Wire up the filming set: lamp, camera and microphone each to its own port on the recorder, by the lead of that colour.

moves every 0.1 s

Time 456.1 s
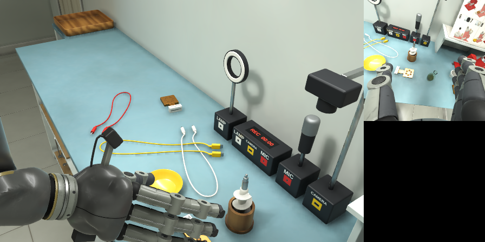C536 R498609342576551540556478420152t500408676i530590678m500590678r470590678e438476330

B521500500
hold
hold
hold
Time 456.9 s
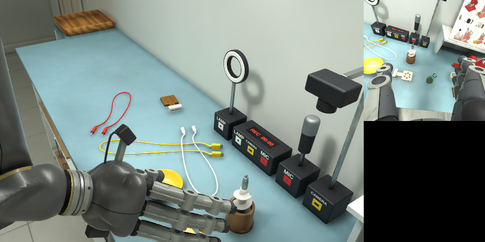C536 R500608343577551540556478420152t500408676i530590678m500590678r470590678e443476332

R500499500
Re495500503
Re490501507
Re486502509
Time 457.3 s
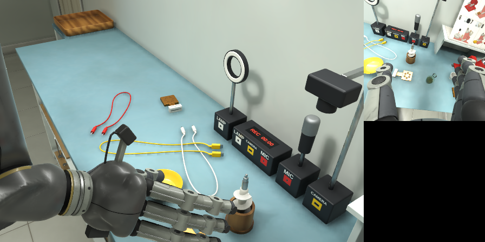C536 R500608343577551540556478420152t500408676i530590678m500590678r470590678e441476333

Re486503509
R501500500e488503507
Re492503504
hold
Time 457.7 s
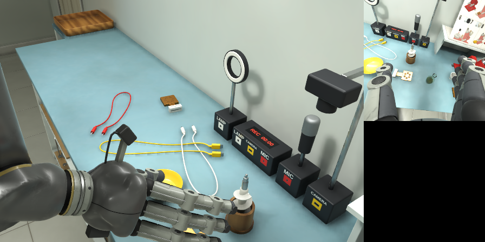C536 R500608343577551540556478420152t500408676i530590678m500590678r470590678e436477336

hold
R500501500
hold
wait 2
Ri500507497r500507497
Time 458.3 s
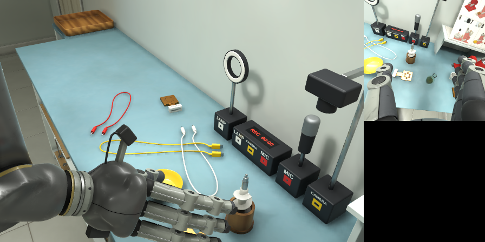C536 R500608343577551540556478420152t500408676i530590678m500590678r470590678e436477336

Ri500517491r500517491
Ri500523487r500523487
Ri500522486r500522486
Ri500515489r500515489
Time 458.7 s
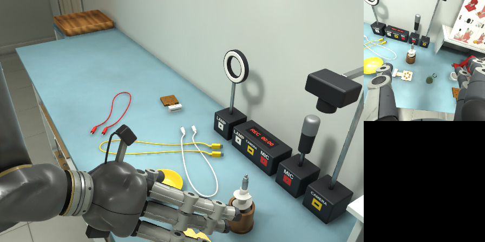C536 R500608343577551540556478420152t500407676i530613666m500590678r470613666e436477336

Ri500511492r500511492
hold
Ri500504497r500504497
R500500501500499500500t500505500m500495500
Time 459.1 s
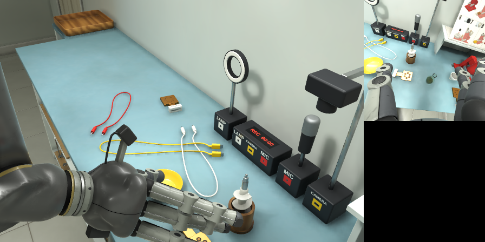C536 R500608343577551540556478420152t500407676i530624657m500590678r470624657e436477336

R502499505499497501500t500512500m500488500
R504499510497493503500t500511500m500489500
R507499519495487505500t500510499m500490499
R509498526493483507500t500508499m500490499
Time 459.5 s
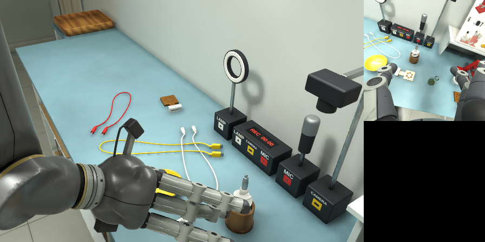C536 R502608348570555546566477428133t500420676i530625657m500577678r470625657e435476340

R510497532490479507500t500507500m500489500
R510497535488476507500t500507500m500488500
R510497536487475506500t500507500m500488500
R511497536487475505500t500507500m500488500
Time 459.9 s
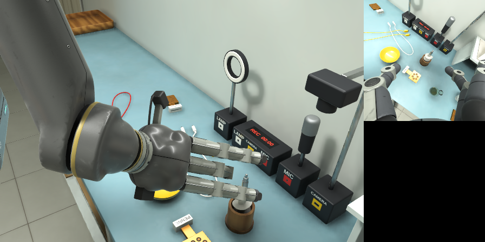C536 R506607363545570555588476459110t500429676i530625657m500562678r470625657e433473349

R511497536487476504500t500508499m500488500
R510497536487476503500t500508499m500488499
R510498536486475501500t500509500m500488494
R510498536486475500500t500509500m500488488
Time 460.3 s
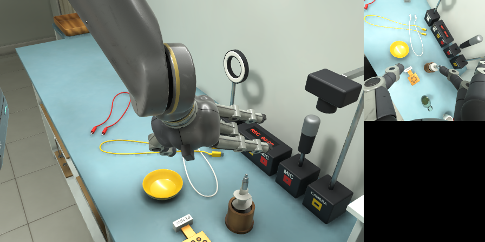C536 R510607378521583552597476500086t500437676i530625657m500546676r470625657e435473358

R510498536486476498500t500510500m500487484
R509498536487476497500t500510500m500489489
R509498536487476496500t500510498m500490494
R509498536487476494500t500512491m500491498
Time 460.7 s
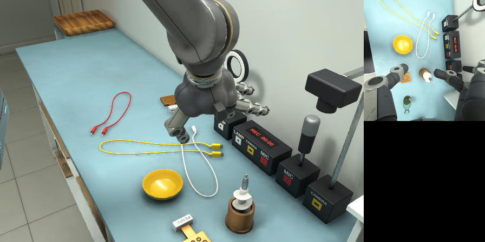C536 R514606394507592539589476540059t500449676i530625657m500531661r470625657e438474368

R509498536488475493500t500512486m500494499
R508498536489475492500t500512485m500495500
R508498536490476490500t500511490m500495500
R508498536491476489500t500508495
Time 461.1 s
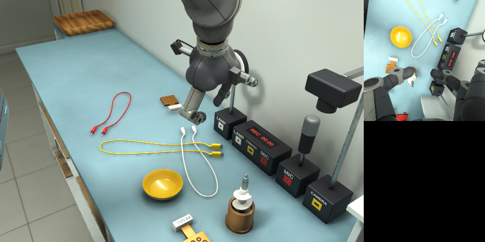C536 R518605410506597525564477573035t500465659i530625657m500523660r470625657e439476377

R507498536492476489500t500506499
R507499535493476488500t500505500
R507499535494476487500t500506500
R508498536496476487500t500504499i500499500m500496498r500499500
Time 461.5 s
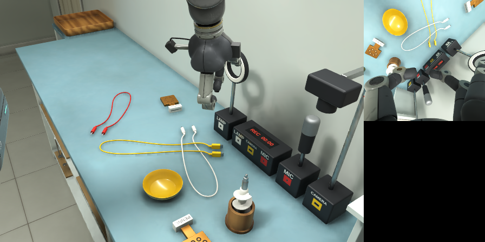C536 R522605425516597518528478593026t500472658i530625657m500521660r470625657e438477384

R508498537497475486500t500509497i500497503m500487494r500497503
R508499535498476486500t500501500i500500499m500497499r500500499
R507499533500478487500t500507498i500500499m500492497r500500499
R506499528500482489500t500500502i500503497m500508504r500503497
